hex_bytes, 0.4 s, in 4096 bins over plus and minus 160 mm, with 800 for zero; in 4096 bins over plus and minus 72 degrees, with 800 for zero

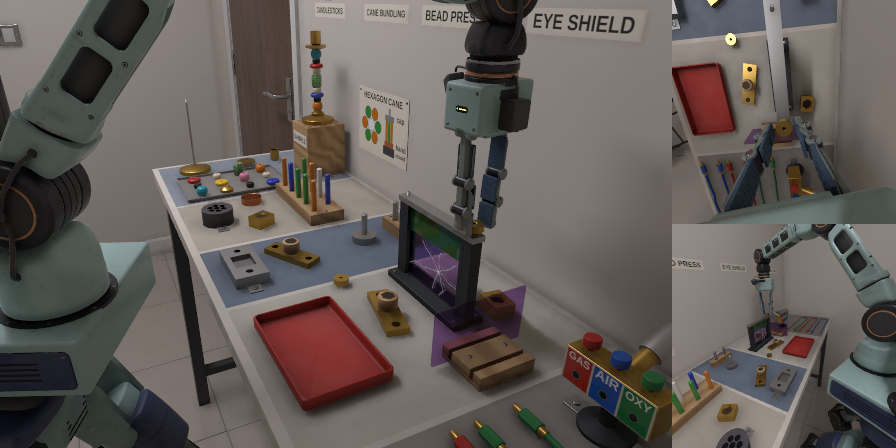R 188 281 641, 0 100 1, 82 0 57, 36. Base. Camera 461, -1 41 91, 100 1 0

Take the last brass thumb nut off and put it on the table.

80080580380A7FCD6EFFF800800800
